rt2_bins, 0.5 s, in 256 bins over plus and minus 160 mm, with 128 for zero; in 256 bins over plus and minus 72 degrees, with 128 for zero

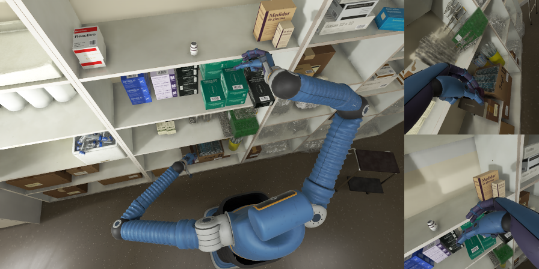R 558 20 1784, 61 61 -50, 71 -71 0, 52, tips 15 8 144, 24 75 143, 7 75 142, -9 32 70. L 550 241 815, 15 -15 -98, -69 69 -22, 24, tips 14 -23 144, 24 -63 142, 6 -61 142, -9 -35 58. Camera -21 311 2400, 44 -11 -89, -21 -98 2

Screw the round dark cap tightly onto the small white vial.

0 128 127 136 128 128 128 141 128 128 128 128 128 128 128 128 128 128 128 128 128 128 136 128 128 128 235 128 128 128 128 128 128 128 128 128 128 128 128
